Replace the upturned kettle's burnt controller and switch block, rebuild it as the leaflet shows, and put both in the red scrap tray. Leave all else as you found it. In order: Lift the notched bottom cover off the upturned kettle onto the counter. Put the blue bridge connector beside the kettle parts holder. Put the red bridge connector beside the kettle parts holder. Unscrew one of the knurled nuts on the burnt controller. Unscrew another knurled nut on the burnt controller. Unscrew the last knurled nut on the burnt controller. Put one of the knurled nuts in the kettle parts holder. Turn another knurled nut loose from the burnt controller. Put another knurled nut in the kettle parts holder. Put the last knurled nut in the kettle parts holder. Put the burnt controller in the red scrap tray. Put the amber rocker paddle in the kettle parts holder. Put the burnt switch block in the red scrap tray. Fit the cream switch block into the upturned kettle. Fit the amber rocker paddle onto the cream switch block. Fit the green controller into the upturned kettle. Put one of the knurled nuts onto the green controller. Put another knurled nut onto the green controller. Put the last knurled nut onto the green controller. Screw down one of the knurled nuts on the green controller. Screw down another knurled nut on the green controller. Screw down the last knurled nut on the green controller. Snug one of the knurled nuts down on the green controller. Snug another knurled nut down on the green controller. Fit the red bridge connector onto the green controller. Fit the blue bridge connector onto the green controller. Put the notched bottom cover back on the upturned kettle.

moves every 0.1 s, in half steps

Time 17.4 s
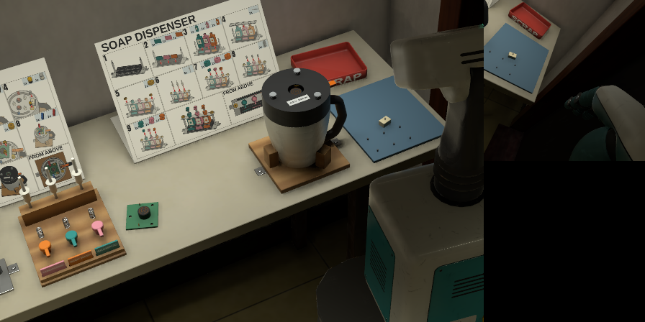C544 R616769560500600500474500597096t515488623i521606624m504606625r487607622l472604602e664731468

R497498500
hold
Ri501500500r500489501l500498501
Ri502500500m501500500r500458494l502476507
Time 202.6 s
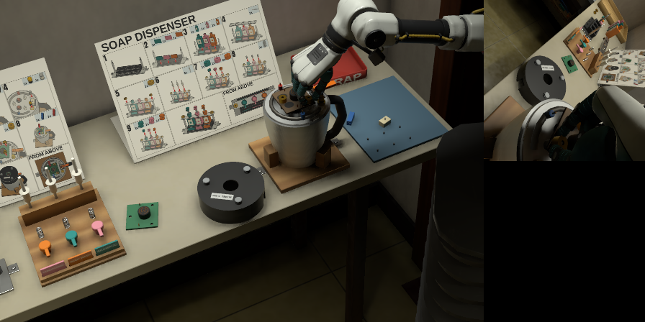C544 R510785592489598518418501443002t517535624i516561625m506543570r490540562l479540556e612751599

R499498501500406500500m500500497r500500497l500500498
R499498501499406501500
R499498501497402500500m500500497r500501497l500501498
R499498501499394499500
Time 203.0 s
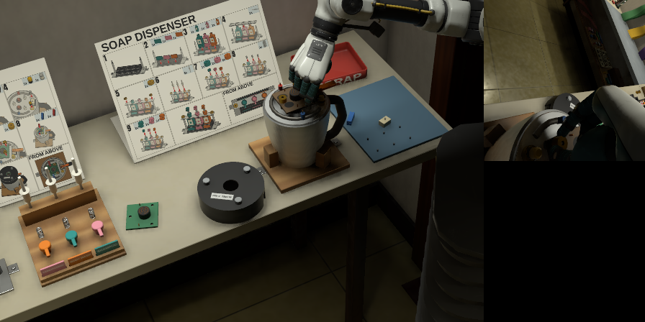C544 R510785592480598507470501405002t516535624i516561625m506544567r490540559l479540553e600750600

R497496500499402499500t499507498i500492498
R497496497499442499500t500502500i500498500m500500501r500499501l500499501
R497494494500494500500t500499500i500502500m500500502
R499494493500552500500t499498500i500503500
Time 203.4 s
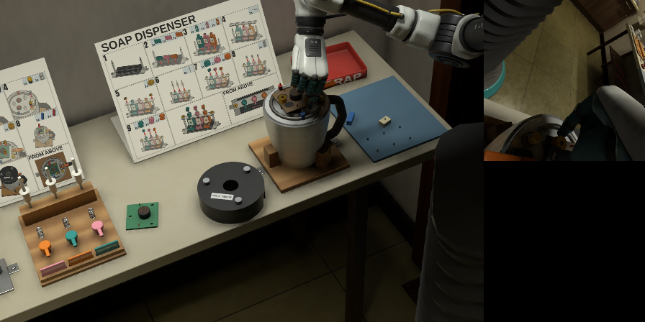C544 R510785593479598499509501400004t518533624i516562625m507543566r490540559l478540553e587754595

R501492493500590500500i500502500
R501492493500600500500i500501500
R500494492500598503500
R497496492500594503500
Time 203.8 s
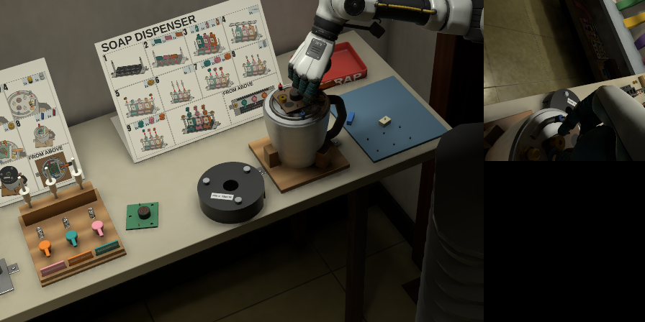C544 R510784592483598512447501415007t516532624i516564625m507544567r490540559l478540554e606747602

R494498492499592501500t500498500i500499500r500500501
R493498493499594501500m500500501l500500501
R494500494501592501500t498502500i499497500m500500507r500500507l501499506
R494500497503590500500i499497500
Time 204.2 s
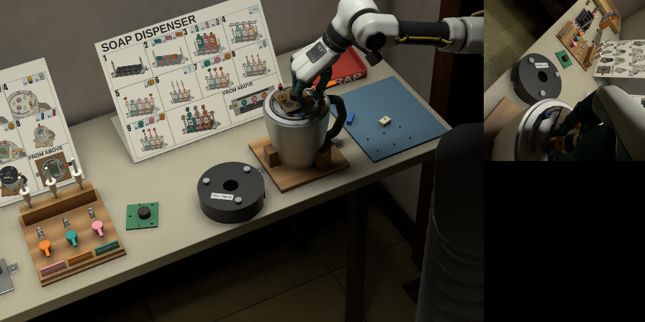C544 R509784592493598519407500464007t516531624i516563625m507543569r491540561l479539555e611757594

R494502497503590500500t499503500i500496500
R497502497501566499500t500504499i500496499
R499502496501528499500t502510497i501492497m500500497r500501498l500501498
R500502500501480499500t502514495i502487495r500500497l500500497
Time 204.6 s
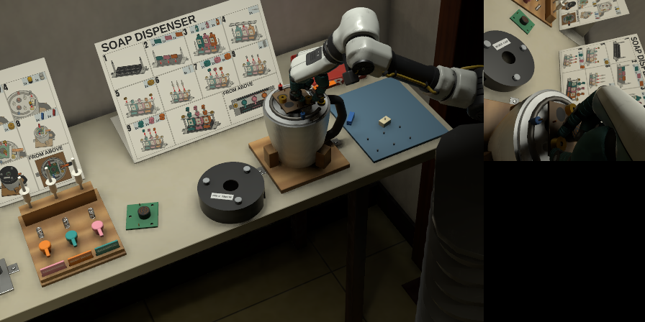C544 R509785592501598521400500507004t515533624i515561625m507544574r490540566l479539559e602774572

R504500501501440499500t502509497i501492497l501500497
R506498500501416499500t501508498i501495499m500500497r500500497l501500497
R506500500500408500500t499509498i501493498m500500497r500500497
R503500500499408499500i502490497m500500497l500500498
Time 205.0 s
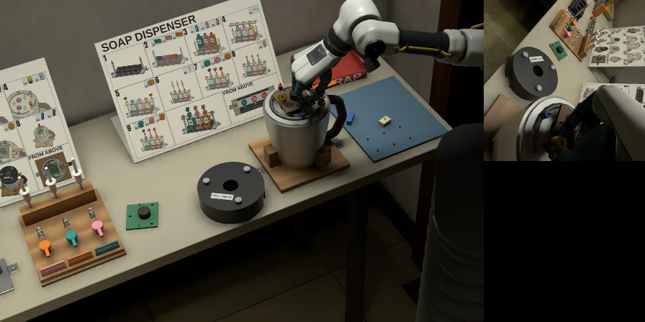C544 R510785592491598520409501458003t517534624i516561625m507544569r491540561l480539555e612756594

R500500500499408499500t499510497i502488496m500500497r499500497l500500498
R499498501499406499500i502487496m500500497l500500498
R499498501497404500500t499512496i502487496m500500497r500501497l500501498
R499498501497402500500m500500497r500501498
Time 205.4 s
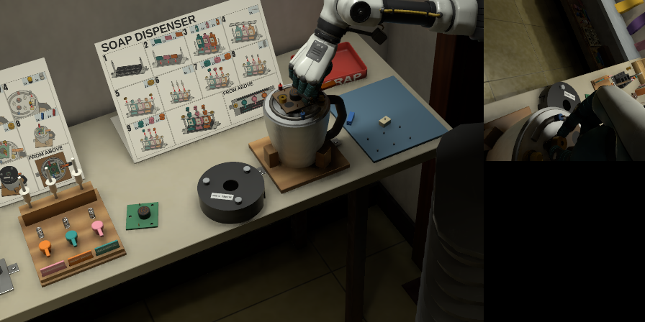C544 R510785592482598511453501412003t516535624i516561625m507544566r490540559l479539553e605748602

R499498501499394501500l500501499
R497498500499400501500t499508497i501491497
R497496497499438499500t500502499i500497499m500500501
R497496494499488499500t500499500i500501500r500500501l500499501
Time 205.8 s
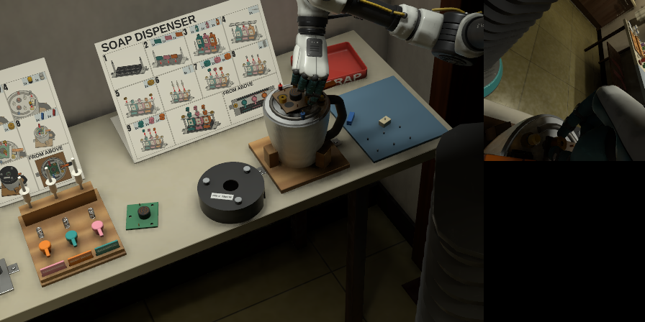C544 R510785592479598498511500401004t517534624i516560625m507544564r490541557l479540552e587754595

R500494494500546500500t500497500i500503500
R500494494500586500500t499498500i500503500
R501494493500600500500
R500494492500598500500
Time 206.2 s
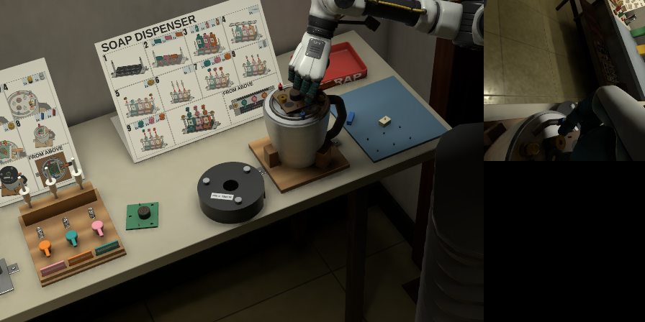C544 R510784593481598508464501407008t517531624i516564625m507544565r490541558l478539553e601749601

R497494492500594503500t500499500m500500502r500499501l501500501
R494496492500594503500t499498500r500500502l501500502
R494498492500594503500m500501503r500500503
R494500494500594500500t499504500i500497500m499500508r500500507l500500506
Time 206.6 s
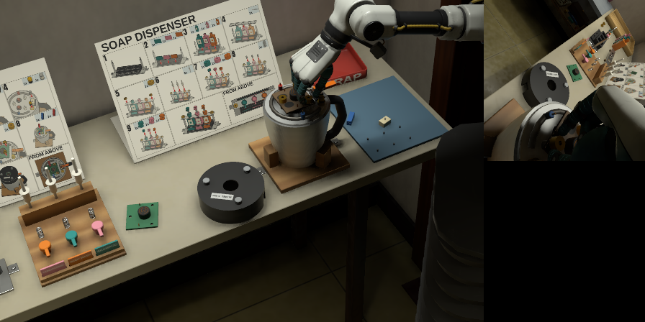C544 R510784592490598518415500448010t516530624i516564625m507544567r490540560l479539555e612751599

R494500497500590500500t499504500
R493502499503590500500
R496502496503568500500t500499500
Rt500504499i500496499r500500499l500500499
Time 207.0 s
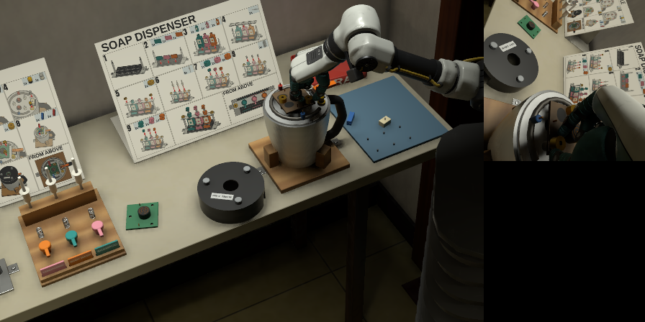C544 R509785592499598520400499499006t515532624i516563625m506544574r490540566l479539560e603773574

R501500499503486497500t501510497i501491497m500500497r500500497l500500497
R504500501501444499500t501511497i501490497l501500497
R504498501500418500500t501509497i501492497m500500497r500500497
R504498501499410499500t499510497i501492497m500500497r500500497l501501498
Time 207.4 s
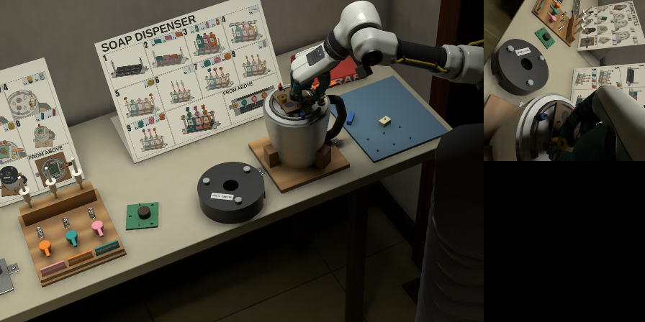C544 R509785592495598521403500475003t517534624i516560625m506544571r490540563l479539557e610763588

R503498500499408499500t499511497i502489497m500500497l500500498
R501498501500406500500t498510497i502488496m500500497r500500497l500500498
R500498500500406500500m500500497r500500497l500500498
R499498501499404501500m500500497l500501498
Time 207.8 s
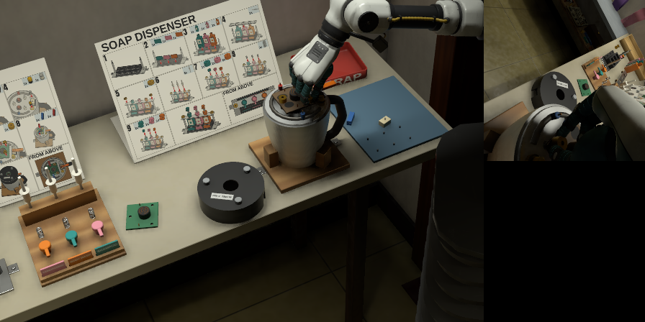C544 R510785592484598514438501422002t517535623i516560625m506544568r491540560l479540554e609747602

R499498501497402500500m500500497r500501497l500501498
R497498503499396499500
R497498500499398499500t499508497i501491497m500500498
R496496499500432500500t500503499i501497499m500500501r500500501
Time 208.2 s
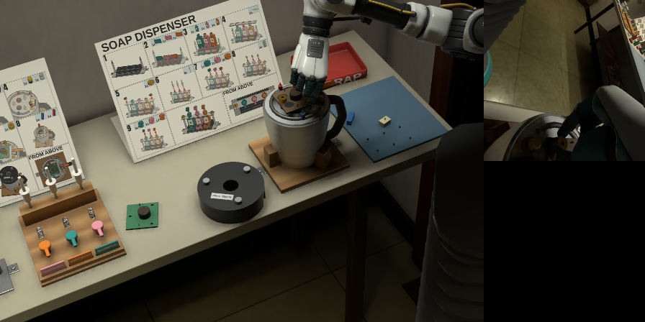C544 R510785592479598500502501400003t516534624i516560624m506544565r491541557l479541552e590754596

R497494497500482500500t500499500i500501500l500500501
R500494494500542500500t499498500i500502500r500499501
R501494493500584500500
R501494493500600500500
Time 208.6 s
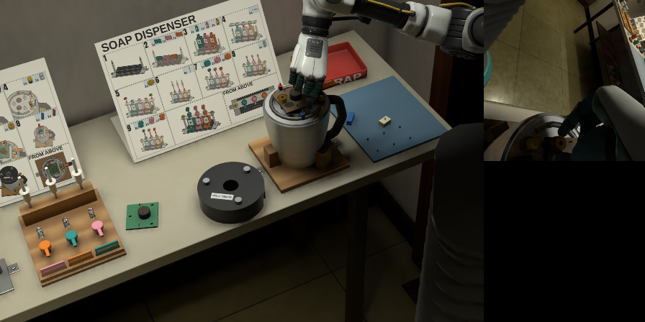C544 R509785592480598504484501401007t517532624i516563625m506544566r491540559l478541553e596752599

R499494493499600501500
R497494492499594501500
R494496492500594503500
R493498493501594501500
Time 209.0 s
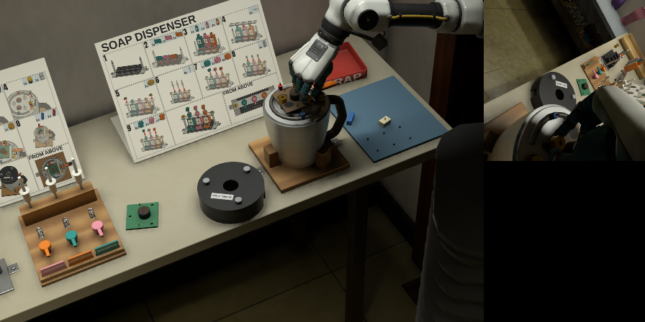C544 R510784592487598516425501434007t516532624i516563625m506544566r491540559l478541553e611748602

R494500494501592501500t499498501i499502501m500500508r499500508l500499506
R496500496500590500500t499503500i500498500m500500507r499501507
R496502499500590500500t500509498i501492498m500500503r500501503l500500502
R496502499501572499500t501514496i502487496m500500497r500500497l501501498
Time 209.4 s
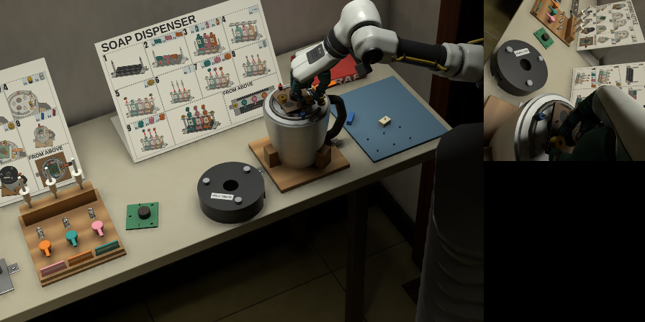C544 R509784592498598520400500491005t515533624i516562625m506544572r490540565l478540558e607768581

R499502496t501513496r500500497
R500502497503490497500m500500497r500500497l501501498
R503500500501448499500t502510497i501492498m500500497r500500497l500500498
R504500501500420500500t502509497i500494498m500500497r500500497l500500498
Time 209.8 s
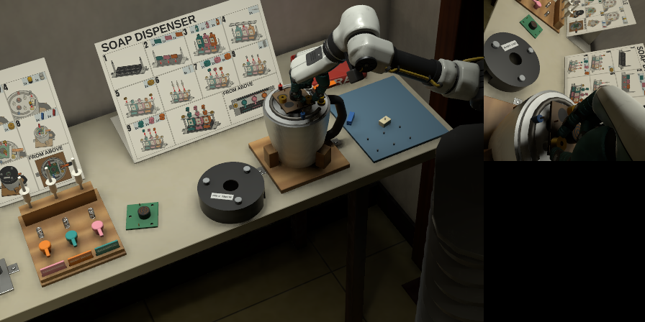C544 R509785592499598521400500492004t515533624i516560624m506544568r490540561l479541555e606769580

R504500499500410500500t501511497i500492498m500500497r500501497l500500498
R503500497499408499500t500511497i501490497m500500497l500501498
R501500499499406499500i502488496m500500497r500501498l500501498
R500500500497406500500t499511497i502487496m500501498r500501498l500501498
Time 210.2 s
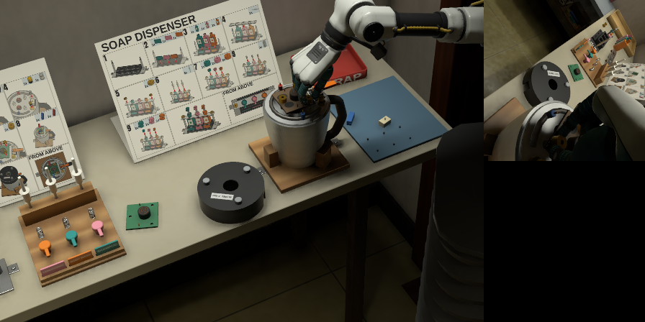C544 R510785592488598518420501440003t516535623i515562625m507544565r490541558l478541553e611749601

R500500500497404500500
R500500500497402500500m500501499r499501499
R499500501499398499500
R497500500500396500500
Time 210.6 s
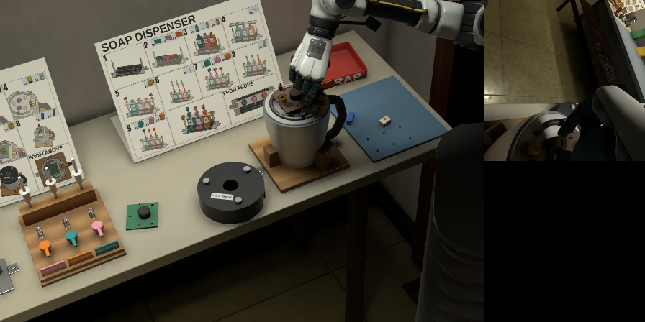C544 R510785593479598504483501402004t516535624i515561625m507545563r490542556l478542551e596751599

R497498497499426499500
R499498496499466499500
hold
hold
